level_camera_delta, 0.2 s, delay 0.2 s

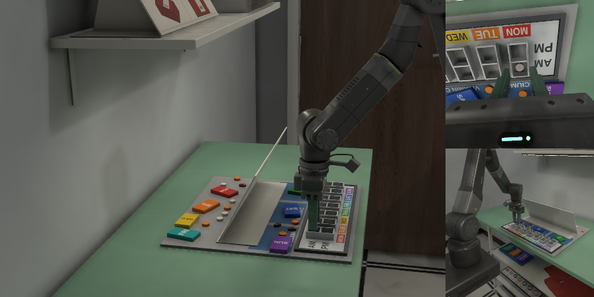R 196 592 1343, 0 100 0, -25 0 -97, 33. Base. Camera 645, -1 29 96, 100 3 0

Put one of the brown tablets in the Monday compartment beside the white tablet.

R470500530500480501486 B500500500
